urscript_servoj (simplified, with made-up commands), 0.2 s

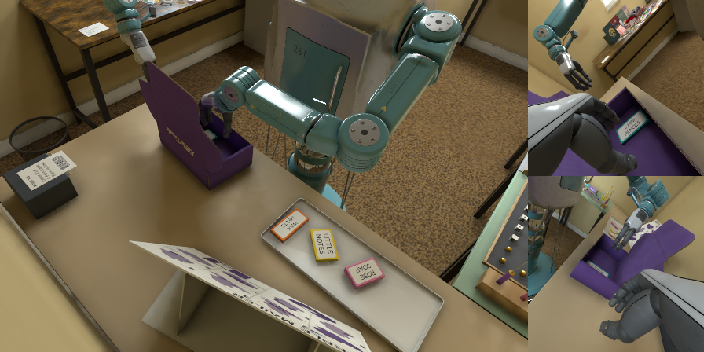R joints 17 83 -20 104 115 -64 -66, 387 -384 136, 0 0 -100, 30 95 0, 26, tips 15 26 125, 21 67 126, 4 68 125. L joints 77 10 -85 97 76 -57 -10, 376 -114 124, 1 -1 -100, 6 100 -1, 56, tips 15 -11 124, 21 -82 126, 4 -82 125. Torso joints 313. Base. Camera 876 433 790, -52 -39 -76, -66 75 8
right: servoj([0.2978, 1.4567, -0.3478, 1.8166, 2.0099, -1.1116, -1.1574])
right: rq_move(186)
right: set_thumb([0.015, 0.026, 0.125])
right: set_index([0.021, 0.067, 0.126])
right: set_middle([0.004, 0.068, 0.125])
left: servoj([1.3408, 0.1773, -1.4814, 1.6965, 1.3278, -0.9919, -0.1711])
left: rq_move(107)
left: set_thumb([0.015, -0.011, 0.124])
left: set_index([0.021, -0.082, 0.126])
left: set_middle([0.004, -0.082, 0.125])
set_torso([0.313])
set_base([0.000, 0.000, 0.0000])

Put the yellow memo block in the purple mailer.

right: servoj([0.2982, 1.4579, -0.3474, 1.8179, 2.0094, -1.1119, -1.1558])
right: set_index([0.021, 0.067, 0.125])
left: servoj([1.3149, 0.3411, -1.4403, 1.8185, 1.3642, -1.0211, -0.2316])
left: rq_move(106)
left: set_thumb([0.015, -0.010, 0.124])
